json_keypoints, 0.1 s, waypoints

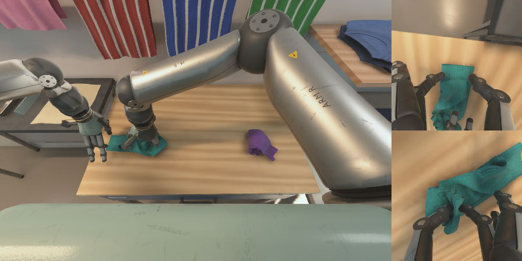R 420 203 843, 10 18 -98, 45 87 20, 3, tips 0 -15 145, 23 78 145, 0 6 146, -23 77 145. L 430 378 845, -2 0 -100, 100 4 -2, 45, tips 0 32 145, 23 -98 133, 0 -31 147, -23 -99 132. Base. Head 0 57. Camera 124 3 1390, 54 0 -84, 0 -100 0
{"right": {"points": [407.8, 182.1, 960.9, 414.8, 193.1, 841.0, 425.4, 213.2, 845.7], "thumb": [0.0, -14.7, 144.7], "index": [23.0, 77.8, 144.8], "middle": [0.0, 6.1, 146.2], "ring": [-23.0, 77.5, 145.2]}, "left": {"points": [432.0, 378.2, 965.0, 462.2, 379.5, 844.3, 397.0, 376.7, 845.7], "thumb": [0.0, 32.1, 144.9], "index": [23.0, -97.7, 133.4], "middle": [0.0, -30.8, 146.9], "ring": [-23.0, -99.1, 132.3]}, "base": [0.0, 0.0, 0.000], "head": [0.001, 1.002]}

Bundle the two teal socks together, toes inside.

{"right": {"points": [408.0, 183.5, 959.6, 415.7, 195.8, 840.0, 424.9, 213.1, 844.1], "thumb": [0.0, 14.8, 128.0], "index": [23.0, 78.4, 144.7], "middle": [0.0, -35.8, 113.5], "ring": [-23.0, 77.9, 144.9]}, "left": {"points": [431.5, 377.9, 965.9, 462.6, 378.8, 845.4, 396.6, 377.0, 846.4], "thumb": [0.0, 32.6, 145.0], "index": [23.0, -102.3, 128.6], "middle": [0.0, -31.2, 147.1], "ring": [-23.0, -102.4, 129.0]}, "base": [0.0, -0.1, 0.000], "head": [0.001, 1.000]}
